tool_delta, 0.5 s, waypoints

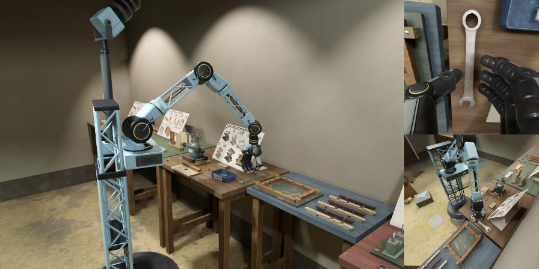R 314 654 1765, -2 100 4, -61 -5 79, 30, tips 0 -29 176, 30 24 178, 0 24 178, -30 24 178. Base. Camera 1564, 0 23 97, 100 1 0

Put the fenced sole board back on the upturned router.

R500501497500501500499t500501500i500500500m500501500r500501501 B500500500
